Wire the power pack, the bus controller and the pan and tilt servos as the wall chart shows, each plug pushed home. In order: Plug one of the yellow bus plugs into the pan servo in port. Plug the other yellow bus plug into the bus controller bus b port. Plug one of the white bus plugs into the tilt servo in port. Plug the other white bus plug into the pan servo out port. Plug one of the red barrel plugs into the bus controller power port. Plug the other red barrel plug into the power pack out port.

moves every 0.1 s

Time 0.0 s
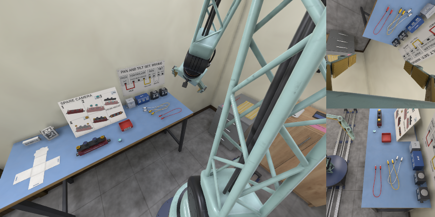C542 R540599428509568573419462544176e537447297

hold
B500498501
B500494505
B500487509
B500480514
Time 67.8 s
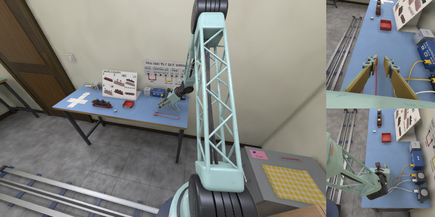C541 R490680463434573517524499597027e543511400

R490521493499492501500
R495517498
R498511500
R499506501
hold
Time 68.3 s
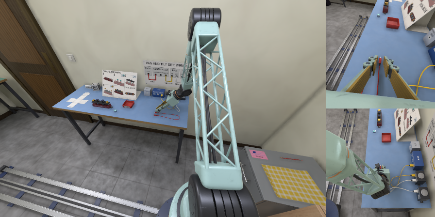C542 R487688461433573512517500599024e542518405

hold
hold
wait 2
R499506500
R497512501500499500500
R496514501
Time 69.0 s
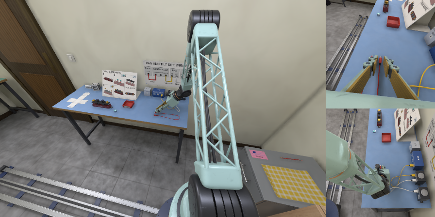C541 R486690461433573512517500599024e542521406

R497512501
R498507500
hold
hold
R500500500500500499476
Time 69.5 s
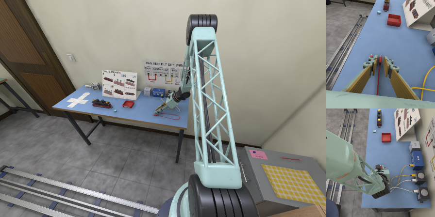C541 R485694462432573511517500599024e541523408

hold
hold
hold
hold
hold
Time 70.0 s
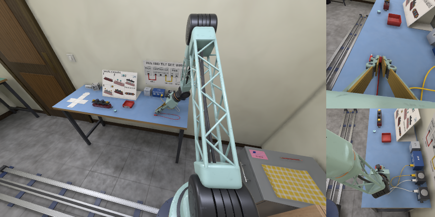C542 R485694462433573511516500599010e541523408

hold
hold
R500490500
R500480501500501500500
R499473504500505500500
R496473510500509500500
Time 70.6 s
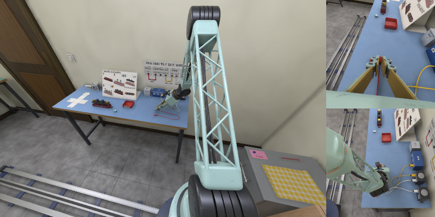C542 R485687462433573514520500598010e540517404

R494482515500513500500
R494494519500516500500
R493501521501519501500
R494501520501519500500
R494500519501519499500
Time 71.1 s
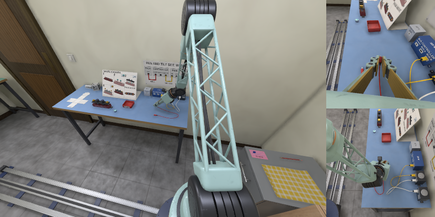C542 R481683473441573534551501586010e534512400

R494500520501520499500
R494500520501520499500
R494501520501520499500
R494501520501519499500
R494500519501519498500
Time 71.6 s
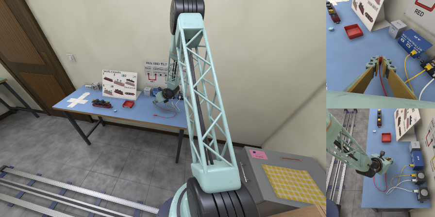C542 R477683484456573552577502564010e522511399

R494500520501520498500
R493500520501520498500
R494501519501520498500
R494500518502519499500
R494500518502519499500
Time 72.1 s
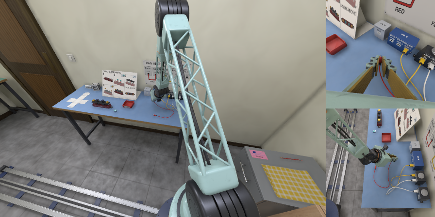C542 R474683494476573564594502534010e507512397

R494500518501518498500
R495500516501517498500
R495500515501516498500
R495501514501515498500
R495501514501515499500
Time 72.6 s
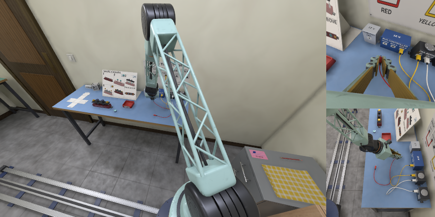C541 R471683503496573568600501505010e494515395

R495501515501515499500
R496501516501514499500
R497502520500514499500
R499504523500512499500
R501505521
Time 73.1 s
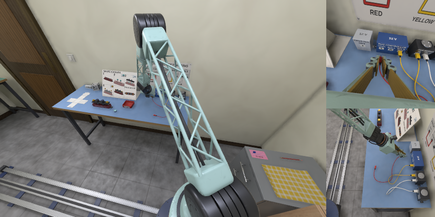C542 R469684513512574566598500481010e485522396

R502503516502502499500
R502502510
R501501505
hold
hold
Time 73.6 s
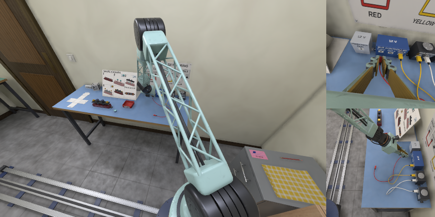C542 R470685517513573567598500481010e484526399

hold
hold
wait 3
R501500507
R502500514
R502501514
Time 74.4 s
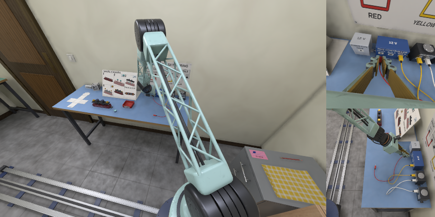C541 R470685519513573567598500481010e485527400

R501500510
R501499509
R502500509
R502499510
R502499512
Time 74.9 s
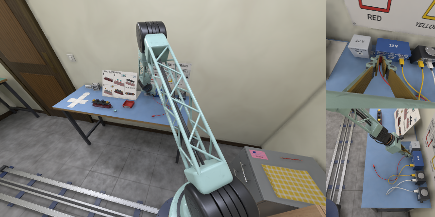C541 R471685524513574566598500480010e486529401

R502499511
hold
hold
hold
R501499504
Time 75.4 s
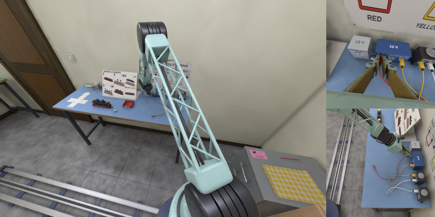C541 R471685525513574565598500481010e486529402

R501499501
R501499500
R501499499
hold
hold
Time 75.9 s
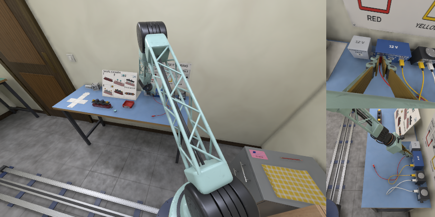C542 R471685524513573567598500481010e486529401

R501500501
R501499503
R501500503
R501500502502500500511
hold
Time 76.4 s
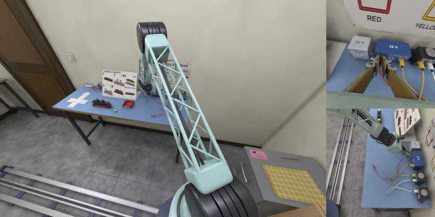C541 R471685525513573567598500481010e486529402

R500500500
hold
hold
hold
hold
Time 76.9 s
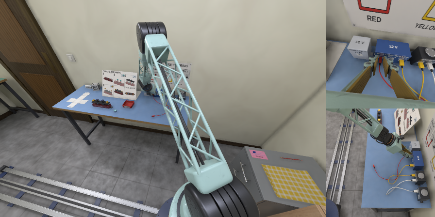C542 R471685525514573567598500480022e486529401

R499491495
R499482491500499500500
R500481486500494500500
R501489482500489500500
R502494481500488500500
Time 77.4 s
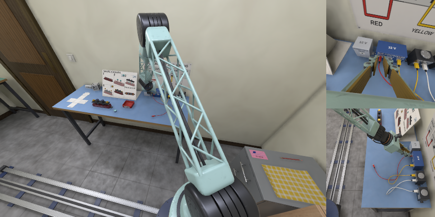C542 R471678519508573568599500489022e489521397

R502497483499488500500
R502501486499488501500
R503502486499488501500
R503501486499488501500
R502501486499488500500
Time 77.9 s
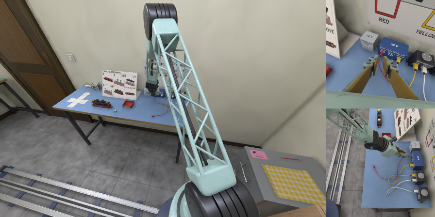C542 R472678511493572569599499511022e497515396

R502501485499488500500
R503501484499487501500
R503501484499486501500
R503501483498485501500
R502501482498484501500
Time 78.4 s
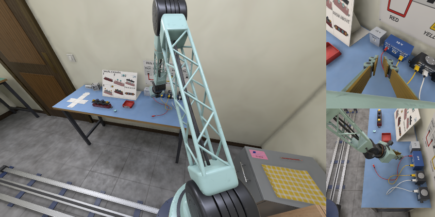C542 R474678502478573565594499534022e506511395

R503501479499483501500
R503502478499481501500
R504502477499480501500
R504501476499480501500
R504502475498480501500
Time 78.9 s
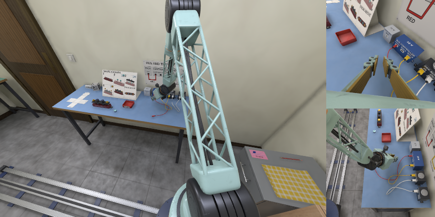C542 R475678491460573556580498560022e518508396

R504502476498480502500
R504501477498479502500
R504501476499479501500
R504502477499480501500
R504502477498480501500
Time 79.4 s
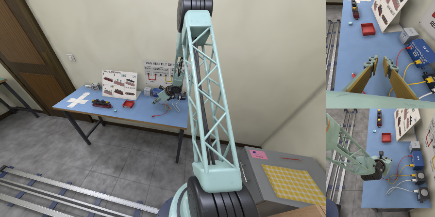C541 R478678477442574536551498586022e530509398

R504501476498479501500
R504501476499480501500
R504502476499480501500
R505502476498480501500
R505501476498480500500
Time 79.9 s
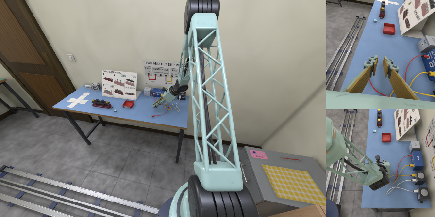C542 R480679463434574512517499599022e537511400

R504501477499480500500
R503502477499480500500
R502509480499482501500
R500517482499485501503
R498521490499490500500
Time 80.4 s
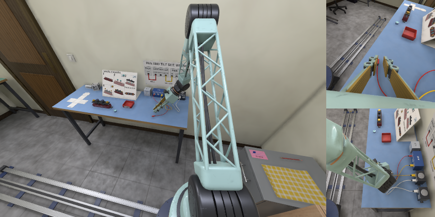C542 R482683451433574490484499599022e538516403

R496518496
R497512499
R498507500
hold
R500501501
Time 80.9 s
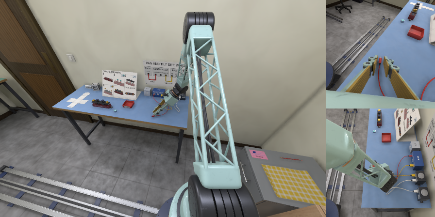C542 R481688450434574487480500598025e537521407

hold
R500500500
hold
hold
R498506500
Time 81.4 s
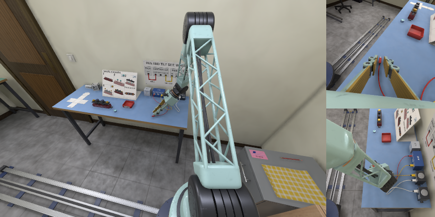C542 R481688450434574487481500598025e537521407

R496512499
R495514499
R496512499
R498507499
hold
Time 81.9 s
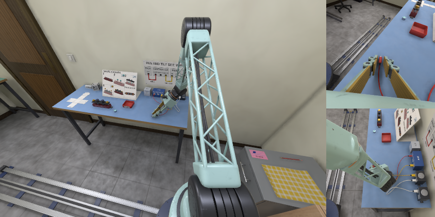C542 R479694450434574487480500598025e536526409

hold
R500500500500500500475
hold
hold
hold
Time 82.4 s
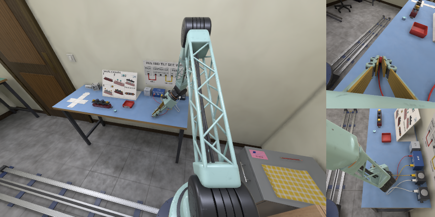C542 R479694450434574487480500598011e536526409

hold
hold
hold
hold
R500490501
R500479502500501500500
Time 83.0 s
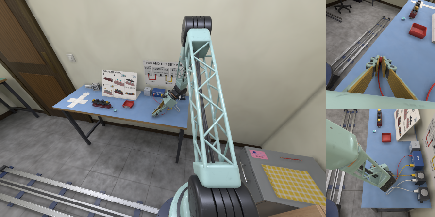C542 R479691450433574487481500598010e536525408

R498471506500505500500
R494474511500510500500
R491484517500514500500
R489495521500518500500
R489500523500519501500
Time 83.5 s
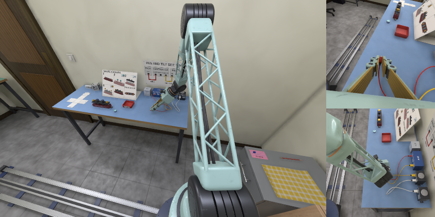C542 R475683457433574500501501600010e534515402

R490500522501520501500
R490501522502520500500
R489501522501520499500
R489501522501520499500
R489500522501520499500
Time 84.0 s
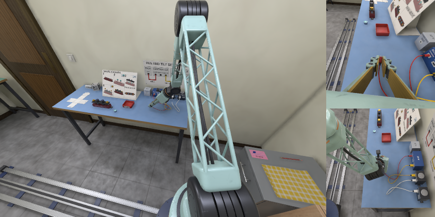C542 R468683470438574526540501592010e526513401

R490500522502520499500
R490500522502520499500
R490501522501520499500
R489501522501520499500
R490500522501521499500
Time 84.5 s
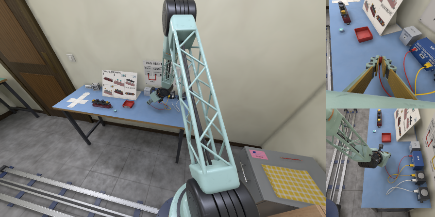C542 R462683482451574546569501572010e514512398

R490500522502521499500
R490500521502520499500
R490500520501519498500
R491500519501518498500
R491500518501517498500
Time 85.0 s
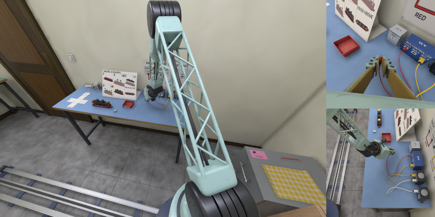C542 R457683494469574560590501544010e499513396

R492501517501516499500
R492500516501515499500
R492501515501515499500
R493501515501514499500
R493501514501513498500
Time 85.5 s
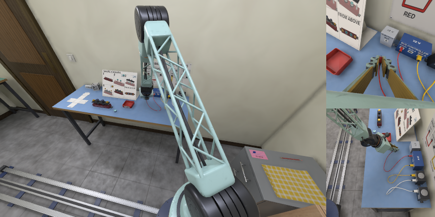C542 R453683502486574565598501519010e487517394

R494500513501513498500
R493500513501513499500
R494501513501513499500
R494501513501512499500
R494501514501512499500
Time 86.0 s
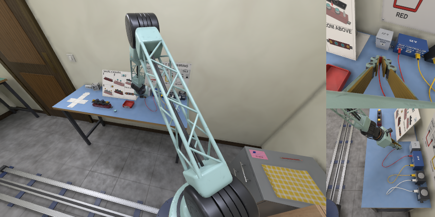C541 R449683509502574567600501496010e478522393

R494502518501513499500
R495503522501513499500
R498503522501509499500
R500504519501504499500
R502503515
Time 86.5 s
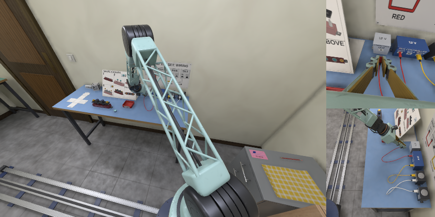C542 R448685520514574565598499480010e471532396

R502502509
hold
R500499501
hold
hold
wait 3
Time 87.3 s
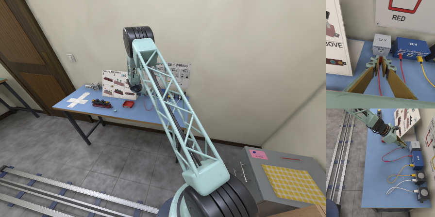C542 R448685521513574566598500481010e472533397

R500500507
R501500514
R502501514
R502500510
R502500508
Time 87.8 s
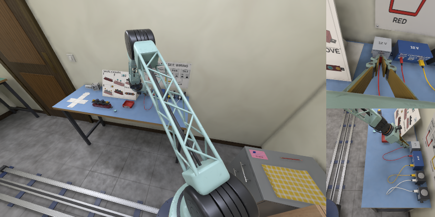C541 R448685527514574566598500480010e473536399

R502500509
R502500510
R502500511
R501500510
hold
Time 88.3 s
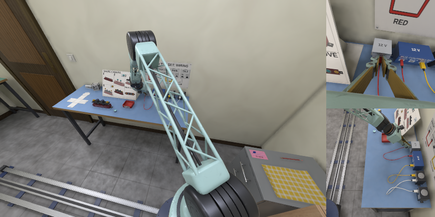C541 R449685529513575564598499481010e474537401

R501499506503500500500
hold
hold
R500500504
R500500501
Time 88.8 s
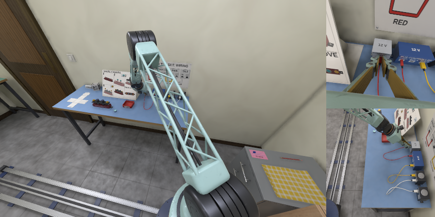C541 R449685529513575565598500481010e474537401

R500499500
R500499499
hold
hold
R501499501
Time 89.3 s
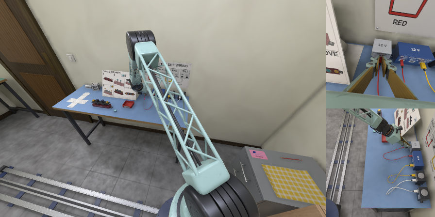C542 R449685529513573567598500481010e473537400

R501499503
R501500503
R501500503502500499511
R500500502
R500500501
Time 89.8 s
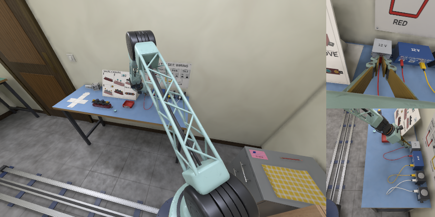C542 R449685529513574566598500481013e473537400

R500500500
hold
hold
hold
hold
R499493498
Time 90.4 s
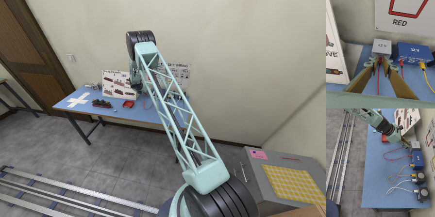C542 R449685529514574566598500480021e473537400

R499484494
R501475487
R504472481500500500540
R511474473499500500540
R516478466499500500540
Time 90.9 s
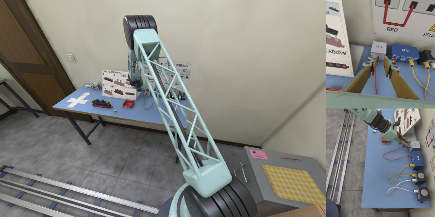C541 R451673521513573567598500481027e476524393

R520481462499501500540
R521481461499501500540
R519484466498501499540
R516488472498501499540
R511493480498501499527
